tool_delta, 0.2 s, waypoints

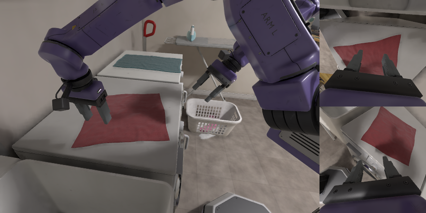R 169 296 518, -65 74 -18, -60 -36 71, 58. L -183 309 377, 10 98 14, -96 6 27, 57. Camera 1289, 2 57 82, 100 -3 0

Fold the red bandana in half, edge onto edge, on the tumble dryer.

R499500500500500500500 L500500500500500500500
